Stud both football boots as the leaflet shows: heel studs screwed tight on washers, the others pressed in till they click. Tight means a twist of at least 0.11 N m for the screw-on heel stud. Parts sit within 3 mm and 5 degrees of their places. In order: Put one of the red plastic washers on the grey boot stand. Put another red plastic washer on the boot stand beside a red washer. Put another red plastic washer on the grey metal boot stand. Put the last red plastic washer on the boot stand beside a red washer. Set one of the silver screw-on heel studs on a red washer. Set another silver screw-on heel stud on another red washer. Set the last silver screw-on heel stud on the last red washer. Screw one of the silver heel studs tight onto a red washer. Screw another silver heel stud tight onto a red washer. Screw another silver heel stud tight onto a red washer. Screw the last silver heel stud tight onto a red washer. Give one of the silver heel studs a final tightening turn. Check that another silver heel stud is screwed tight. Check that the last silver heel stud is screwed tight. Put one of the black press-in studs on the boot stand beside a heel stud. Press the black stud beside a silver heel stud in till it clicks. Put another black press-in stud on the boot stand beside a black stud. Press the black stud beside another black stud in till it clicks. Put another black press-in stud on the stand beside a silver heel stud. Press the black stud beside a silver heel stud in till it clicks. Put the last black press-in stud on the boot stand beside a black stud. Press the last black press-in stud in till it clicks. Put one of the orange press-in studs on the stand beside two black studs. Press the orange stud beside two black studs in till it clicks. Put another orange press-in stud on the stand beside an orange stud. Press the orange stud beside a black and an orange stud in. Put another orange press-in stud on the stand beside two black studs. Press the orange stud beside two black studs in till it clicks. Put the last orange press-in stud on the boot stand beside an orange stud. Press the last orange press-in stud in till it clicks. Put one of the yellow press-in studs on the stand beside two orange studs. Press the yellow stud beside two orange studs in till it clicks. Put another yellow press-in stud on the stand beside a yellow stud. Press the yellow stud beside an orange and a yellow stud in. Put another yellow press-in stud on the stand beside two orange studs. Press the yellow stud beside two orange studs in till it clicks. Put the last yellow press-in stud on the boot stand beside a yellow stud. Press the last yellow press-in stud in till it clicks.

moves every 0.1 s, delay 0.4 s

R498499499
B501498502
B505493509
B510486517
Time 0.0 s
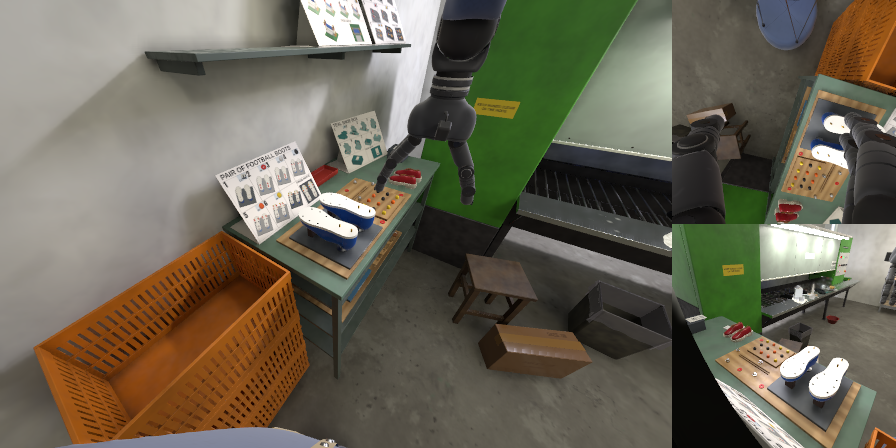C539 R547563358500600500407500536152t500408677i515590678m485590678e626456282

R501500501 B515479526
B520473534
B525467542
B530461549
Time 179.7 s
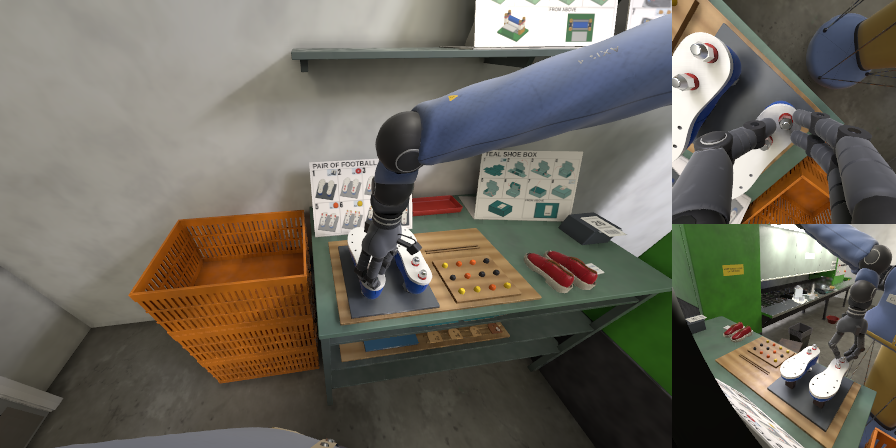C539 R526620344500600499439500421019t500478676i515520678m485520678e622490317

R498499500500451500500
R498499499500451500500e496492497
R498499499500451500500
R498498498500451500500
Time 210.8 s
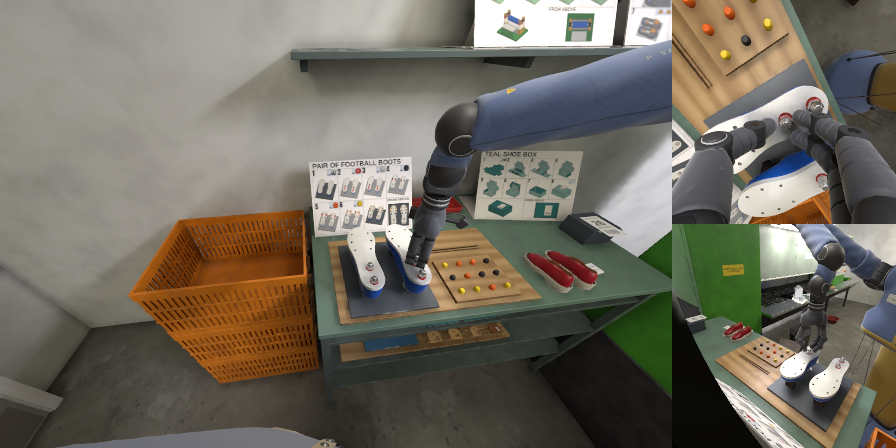C539 R558620361500600500464500407020t500478677i515520678m485521678e638487303

R497499499501450500500e493490497
R498498499500451500500
R498498499500451500500e493490498
R498499498500451500500
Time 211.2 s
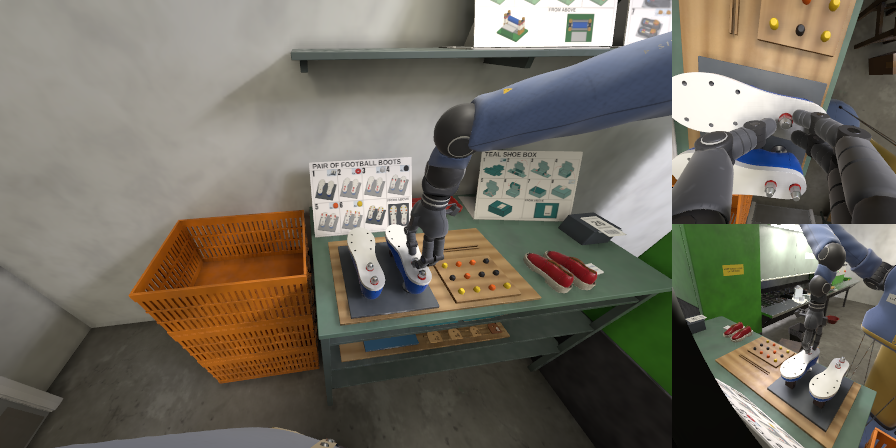C539 R557620361500600500536499407020t500478677i515520678m485521678e634483302

R498498498500450500500
R499499498500450500500e492490497
R499500499500451500500
R499501498500451500500
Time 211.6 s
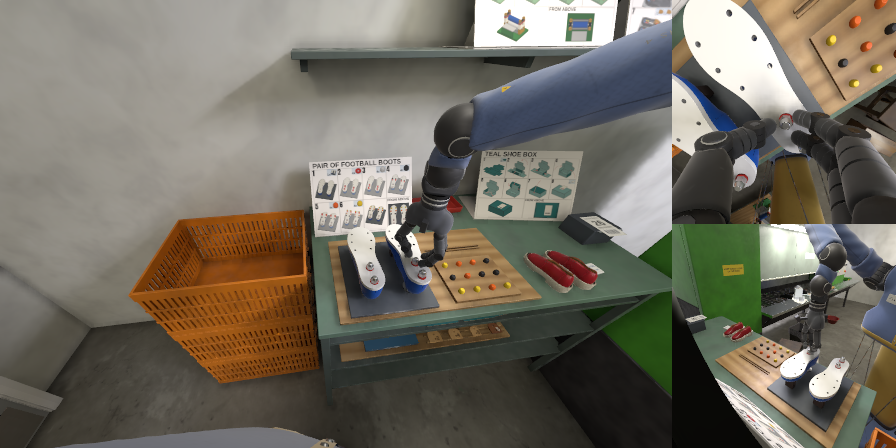C539 R557620360500600500589500455020t500478677i515520678m485521678e631478301

R499502498500450500500e492493500
R499505498500451500500
R499506499500453500500t500504500i500497500m500496500
R499504499500469500500t500505500i500495500m500494500e494497502
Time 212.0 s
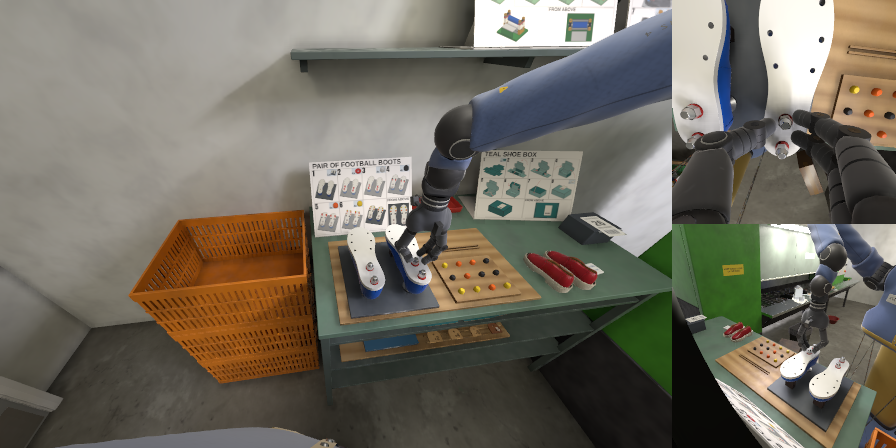C539 R557620360500600500596500527020t500478677i515520678m485521678e627473300

R499500500500490500500t500505500
R499499499500506500500t500505500i500495500m500494500
R499499499500515500500t500501500i500495500m500499499
R498499500500529500500i500495500e521523504
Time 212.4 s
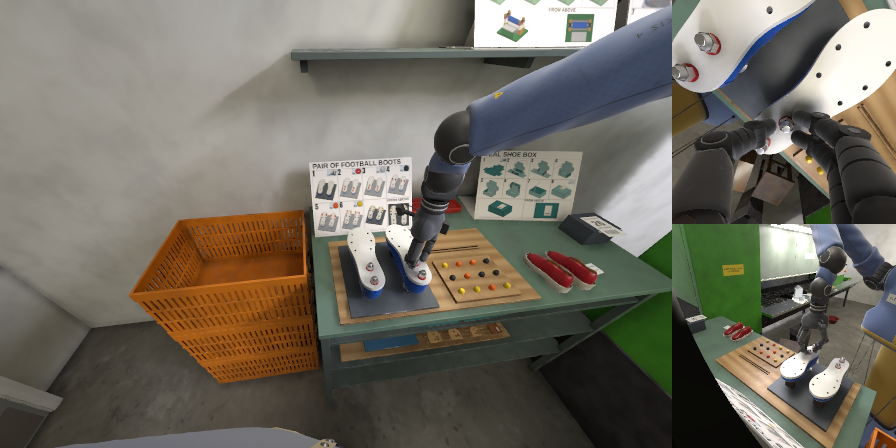C539 R557623360500600500554500584019t500479677i515520678m485520678e623470300

R498499501500541500500t500503499i500499500m500497499
R499500500500547500500t500508497i500497498m500493498
R498499500500548499500t500513495i500494497m500489497
R498499500500549499500t500515494i500492496m500490496
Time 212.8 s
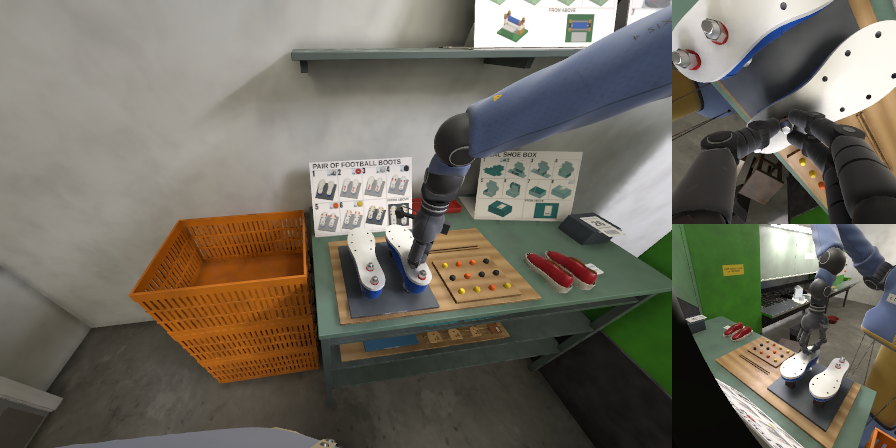C539 R557623360500600500555500584009t500483677i515514678m485515679e623470300

R499499500500548500500
R500499500500548500500m500490496e509512502
R500498500500548500500
R499498500500549499500
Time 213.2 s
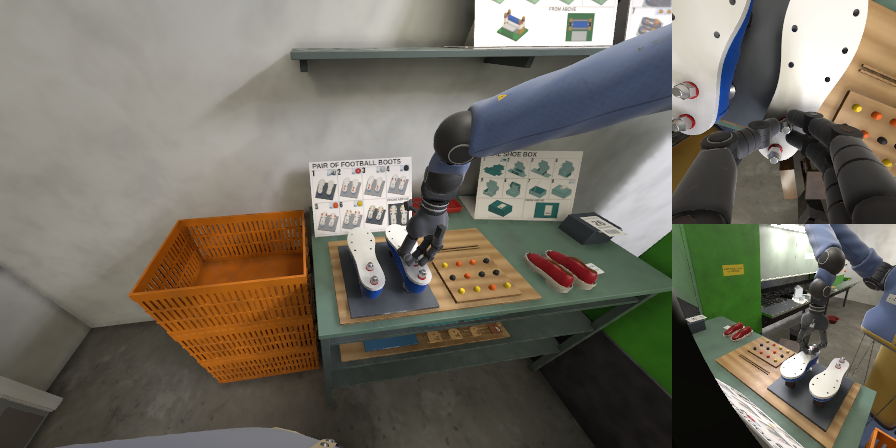C539 R557623360500600500594500533006t500484677i515512677m485513678e630479302

R499499500500549499500e507512503
R499498500500548500500
R499498500500548500500e507511502
R500499499500548500500
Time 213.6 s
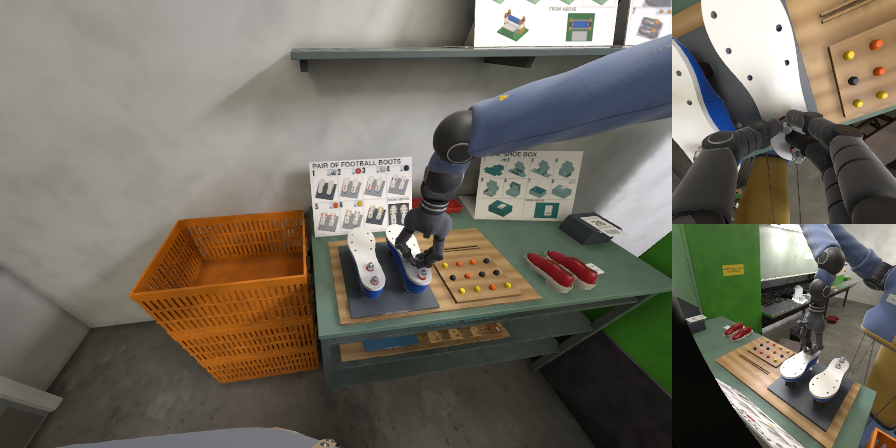C539 R557623360499600500593500463005t500485677i515511677m485513678e635484303

R499498499500548499500
R499498499500548499500e506511502
R499499499500549500500
R499498499500548500500e507511501
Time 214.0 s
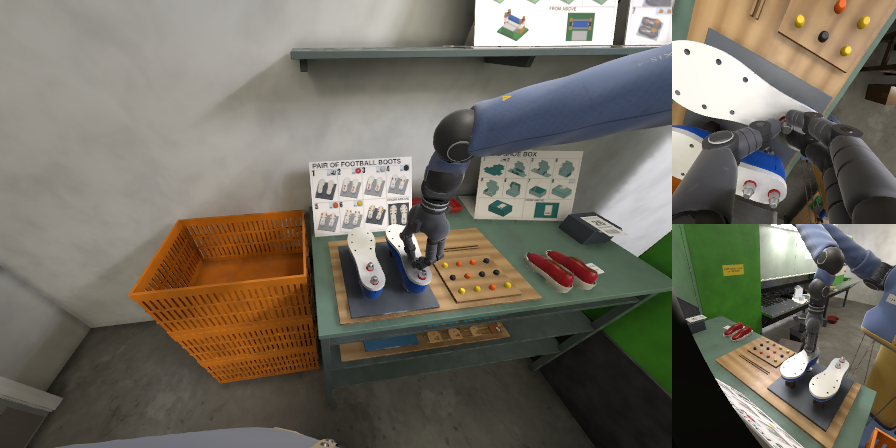C539 R557623361500600500545500411004t500485677i515511677m485513678e637488304

R499498499500548500500
R498498499500548500500e504506501
R498498499500546500500e501500499
R498498499500545500500
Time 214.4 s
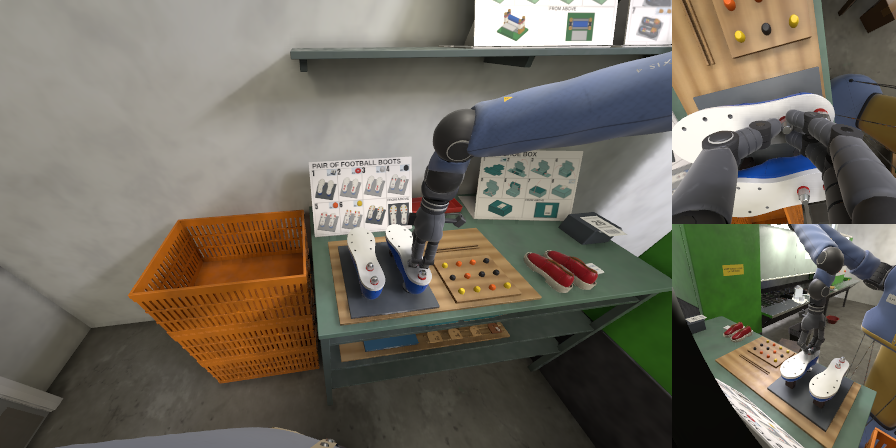C539 R558623361500600500475500403004t500485677i515511677m485513678e640493304

R498498499500546500500e505508500
R498498499500547500500
R498498499500548500500
R498498499500548500500e506511501
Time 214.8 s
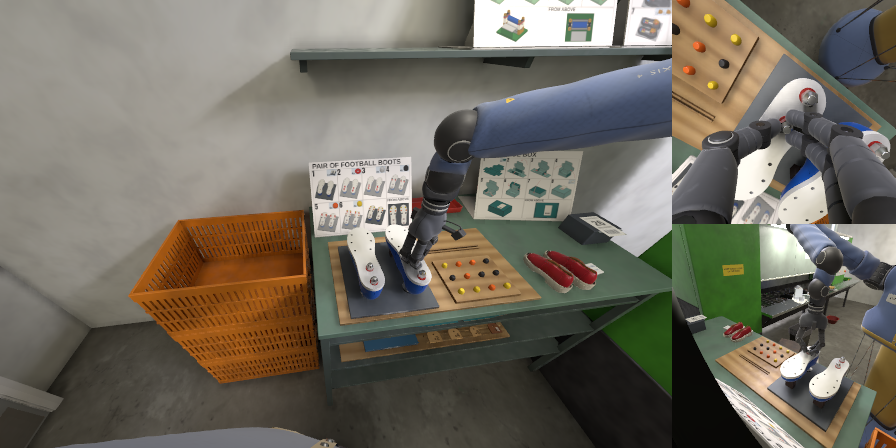C539 R558624360500600500418500443004t500485677i515511677m485513678e641495304

R498498500500548500500
R497498500500549500500e504509501
R497498500500549500500
R498498500500548500500i500494498m500490496
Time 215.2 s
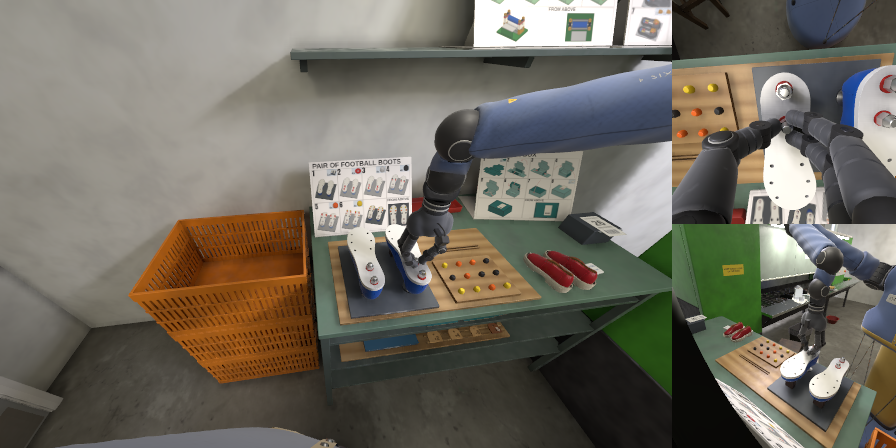C539 R558623360500600500400500508004t500485677i515511677m485513678e644499305

R498498500500547500500e505509501
R498498501501532500500
R498498501501513500500
hold
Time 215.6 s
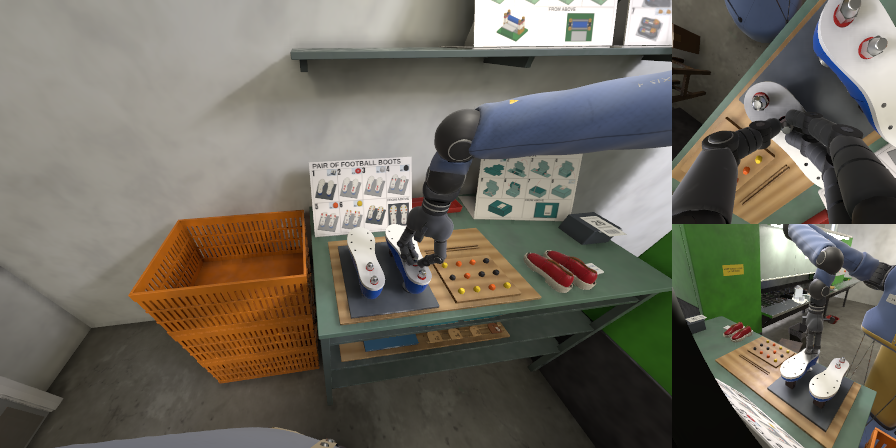C539 R558623360500600500431500572004t500485677i515511677m485513678e645502306

R499498501500500500500
hold
Rt500510496i500496498m500492497
R499497500t500503499i500499500m500497499e498495498
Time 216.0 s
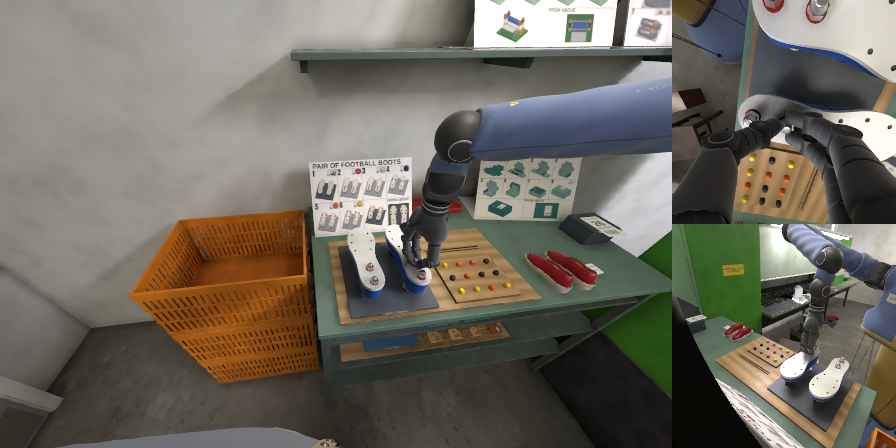C539 R558624359500600500471500596004t500485677i515511677m485512678e646505306

R499496500500495499500t500499500i500501500m500501500e497489497
R499493501500479499500t500498500i500502500m500502500e497486496
R499489501500462500500t500497500i500503500m500503500e497486495
R500491500500454500500t500496500i500504500m500505500e498488495
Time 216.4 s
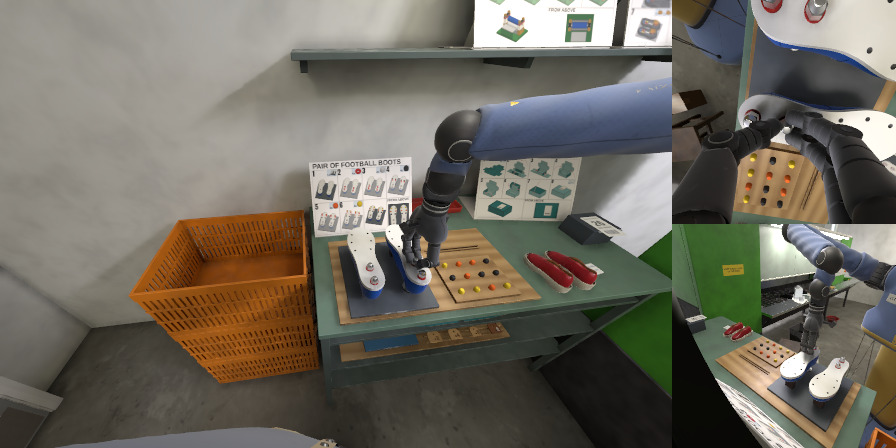C539 R558624359499600500471500596004t500485677i515511677m485512678e647505306

R500495500500452500500t500495500i500506500m500506500e498491496
R499498500500452500500i500505500e497492498
R499499501500452500500
R498499501500451500500i500503501e496492499
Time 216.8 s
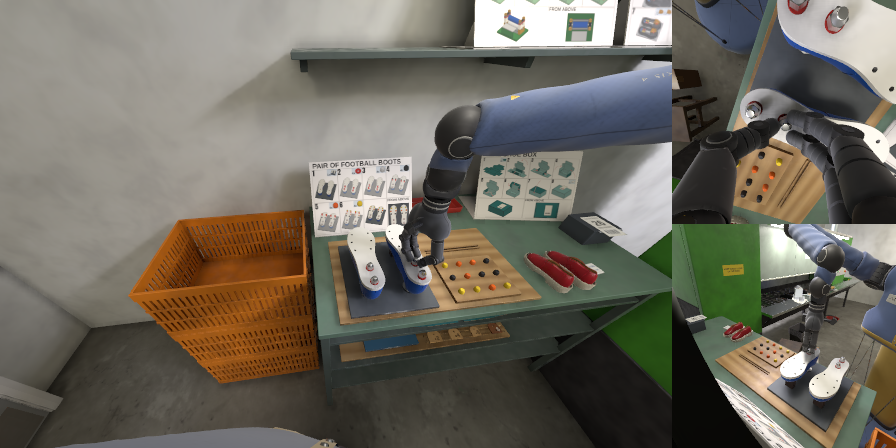C539 R558621360500600500445500583009t500483677i515513677m485514678e644499305

R498499500500451500500
R498498500500451500500e495491498
R498498500500450500500
R499499500501450500500e495491498
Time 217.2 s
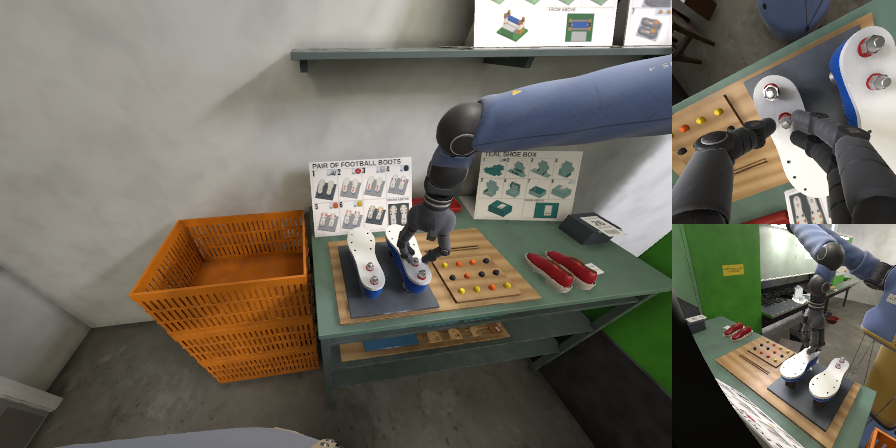C539 R558620360500600500404500527019t500478677i515519677m485520678e643495304

R498499500501451500500
R498498500500451500500
R498499500500451500500e493491499
R498499500500450500500
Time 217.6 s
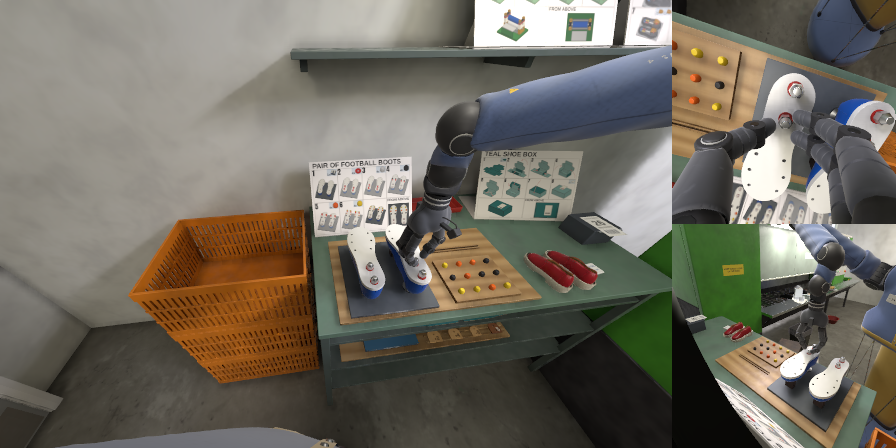C539 R558620360500600499411500455020t500478677i515520678m485520678e640490303

R497498499500450500500
R497498499500451500500e493491499
R498499499501451500500
R498499499501451500500e493490498
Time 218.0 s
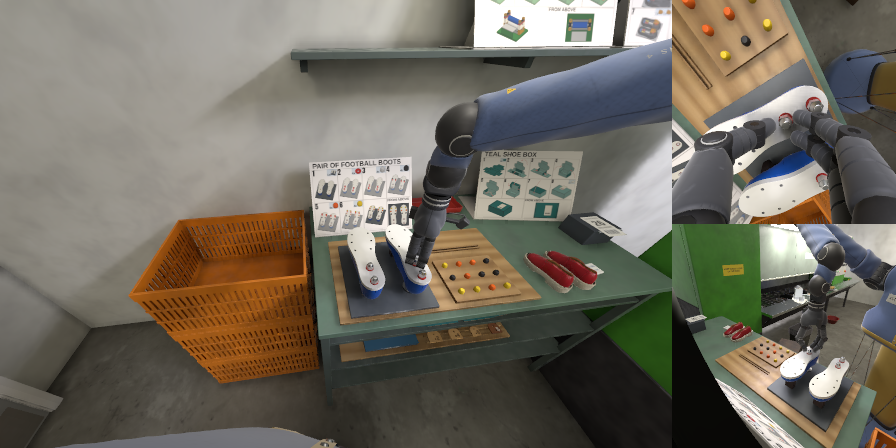C539 R558620361500600500464500407020t500478677i515520678m485520678e637486302

R498499499500451500500
R497498499500450500500e491490498
R498499499500450500500
R498498499500451500500e492490498
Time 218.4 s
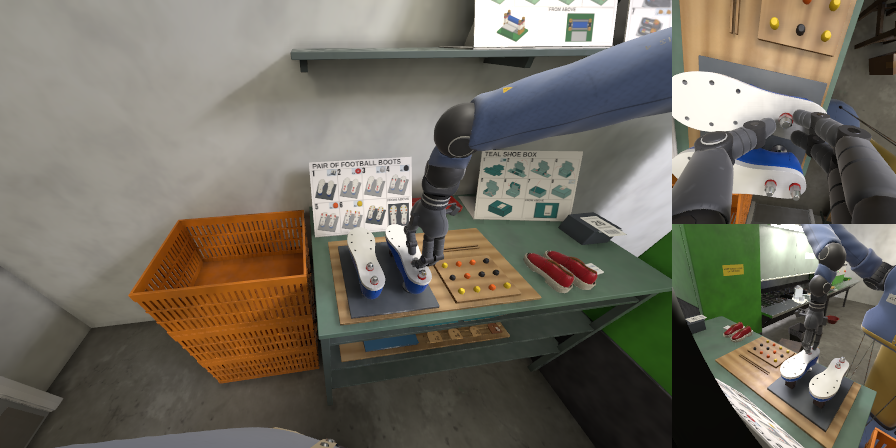C539 R557620361500600500536500407020t500478677i515520678m485520678e634482302

R499499498500451500500
R498499498500451500500e492490498
R499499498500451500500
R499500498500450500500
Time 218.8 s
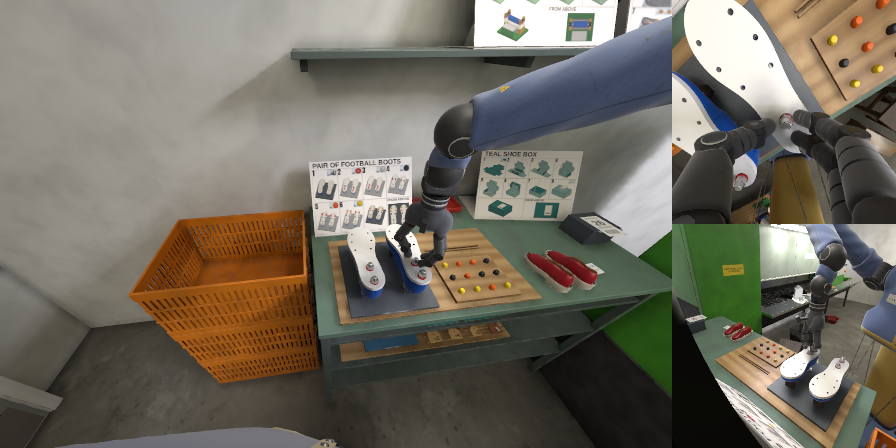C539 R557620360500600500589500455020t500478677i515521678m485520678e630476301

R499503498500450500500e492493500
R499505499500451500500
R499506499500453500500t500504500i500496500m500497500e491494502
R499504499500469500500t500506500i500495500m500495500e495497501
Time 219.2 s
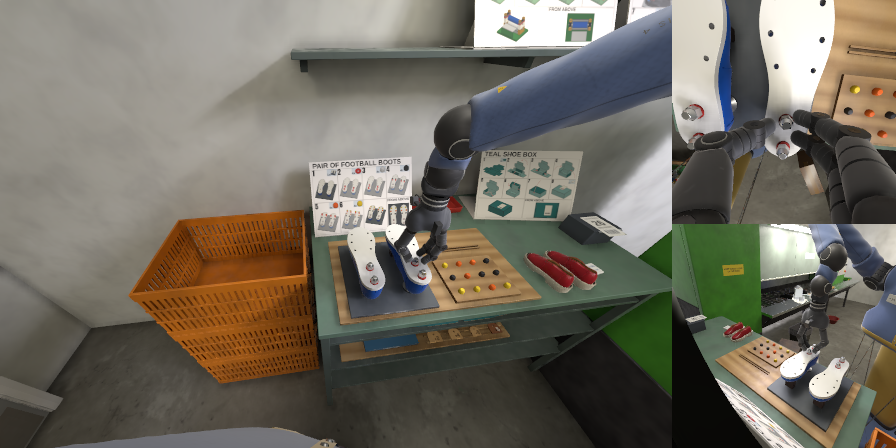C539 R557620360500600500596500526020t500478677i515521678m485520678e626472300

Ri500495500e499500500
R499499499500505500500t500506500i500495500m500495500
R499499499500516500500t500501500i500495500m500501500
R498499500500530500500i500495500m500501500
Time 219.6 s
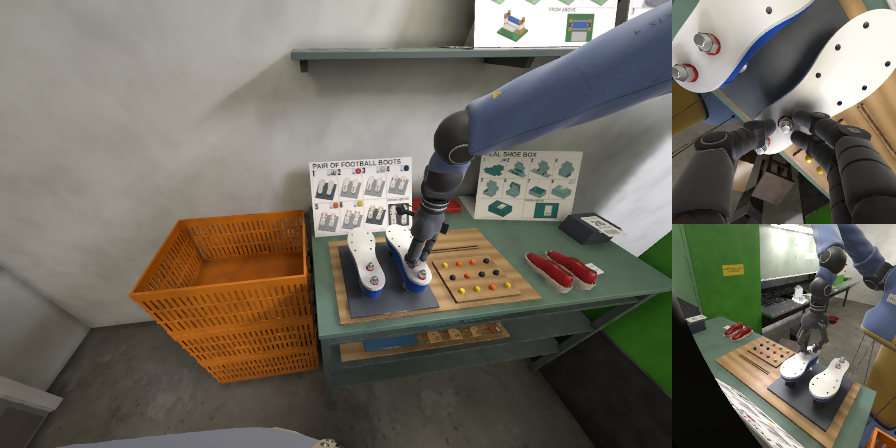C539 R557623360500600500554500584019t500478677i515520678m485520678e621468300

R498499501500542500500t500503499i500499500m500499500e510511504
R498499501500549500500t500508497i500496498m500494498
R499499500500550500500t500513495i500494497m500491497e511512503
R499499500500550500500t500515494i500491496m500490496
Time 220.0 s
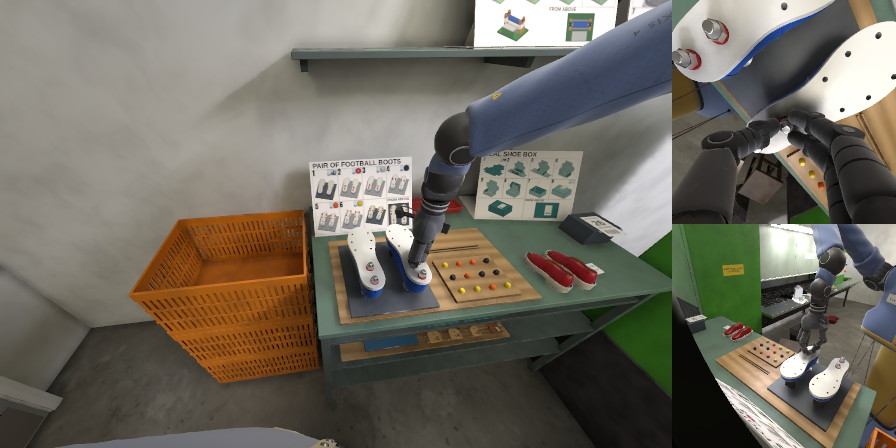C539 R557623360500600500555500584009t500484677i515514678m485516678e622469300

R499499500500550499500
R499499500500550499500e510513503
R500498500500550500500
R500498500500549500500e510512502
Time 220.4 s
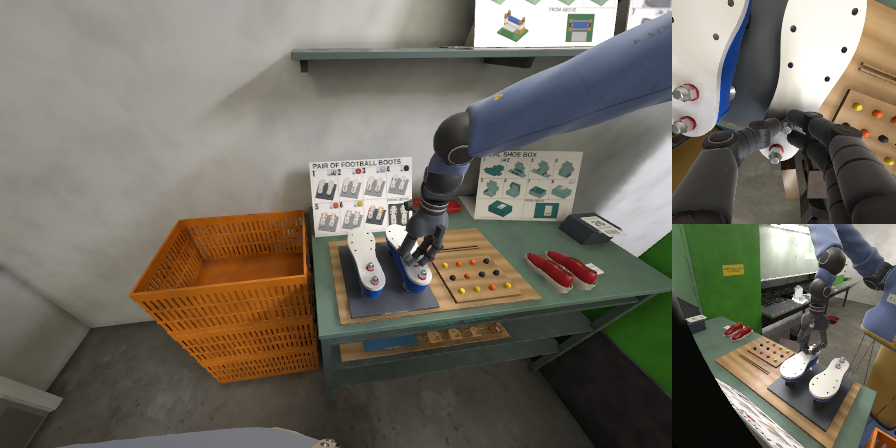C539 R557623360499600500595501531006t500485677i515512678m485514678e626473301

R500499500500550499500
R499499499500550499500
R499498499500550500500e509513502
R500499499500550500500
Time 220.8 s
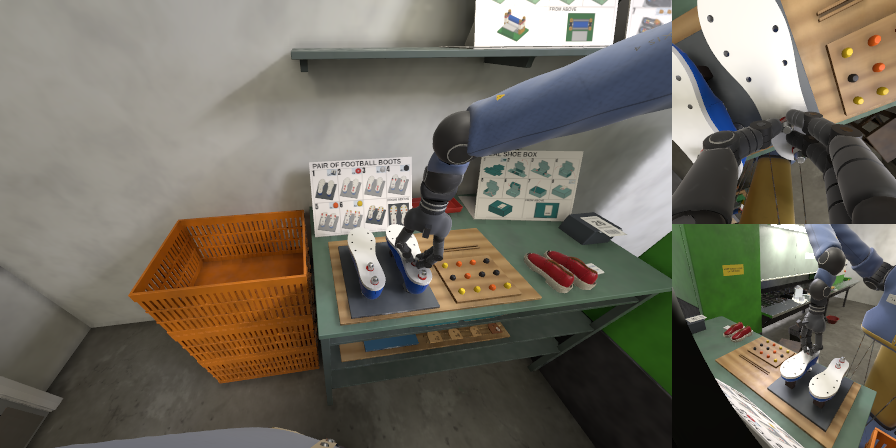C539 R557623360500600500591500459004t500486677i515512678m485514677e631478302

R499499498500549500500e508512502
R499498498500549500500
R499498498500550500500
R499499498500550500500e507513502
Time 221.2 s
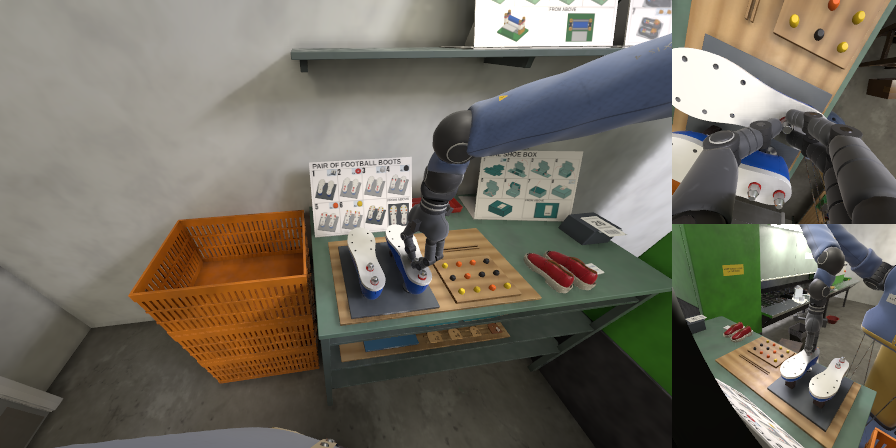C539 R557623361500600500539500408004t500486677i515511678m485514677e634483303

R498499498499550500500
R498498498499549500500e506511502
R498498499500549500500
R498498499500550500500
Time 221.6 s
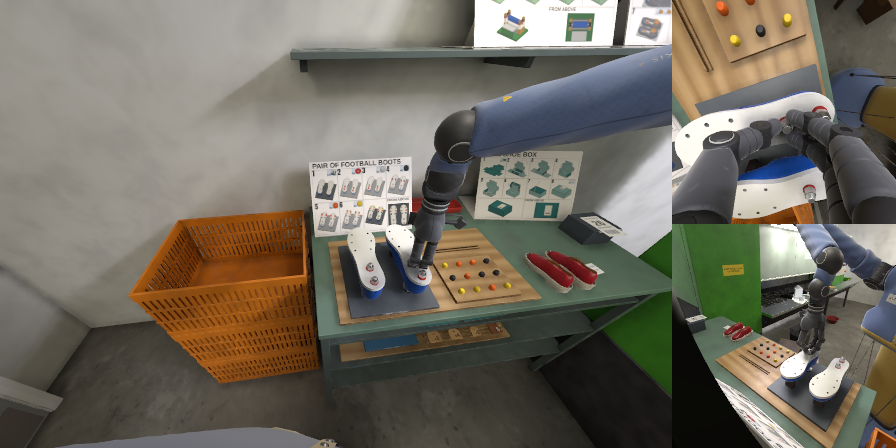C539 R558623361500600500467500406004t500486677i515511678m485514677e638488303

R497498499500549500500e506512502
R497499499500548500500
R497498499500547500500e504510502
R497498500500547500500
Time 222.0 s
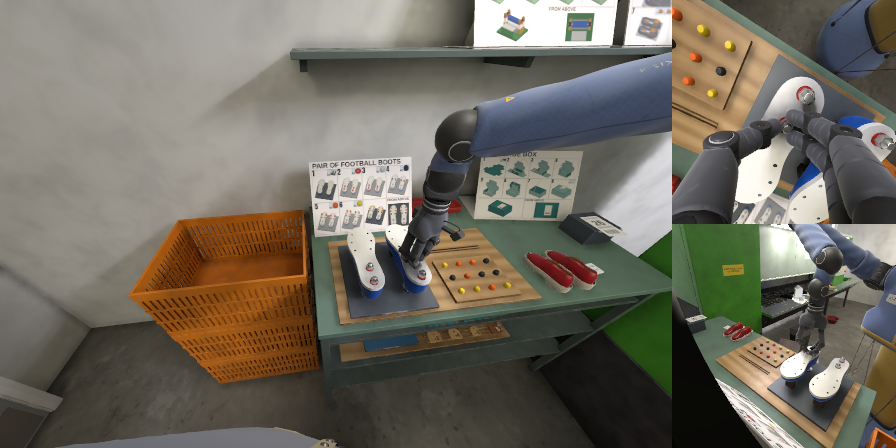C539 R558623360500600500412500452004t500486677i515511677m485514677e640492304

R497498500500548500500e504510502
R497498500500548500500
R497498500500548500500
R497499501500548500500e505510501
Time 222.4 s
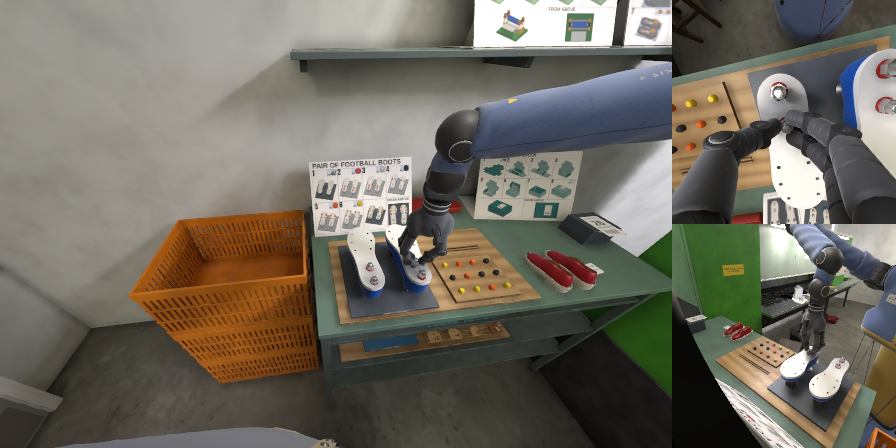C539 R558623360500600500403500522004t500486677i515511677m485514677e643497305

R497499501501548500500
R498498502501536500500t500514494i500496498m500490497
R499499502500517500500
Ri500501500m500487495
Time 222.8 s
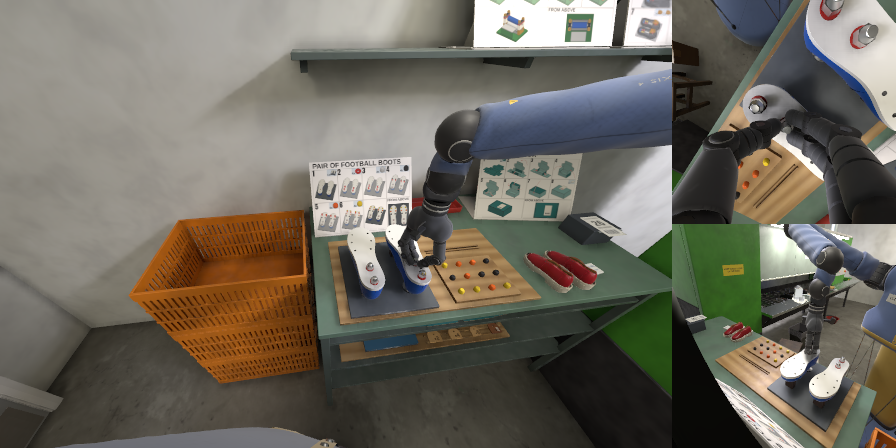C539 R558623359500600499440500580005t500486677i515510677m485515678e645501305

hold
Ri500502501m500487495
Rt500507497i500501500m500494498
Rt500499500i500501500m500500501
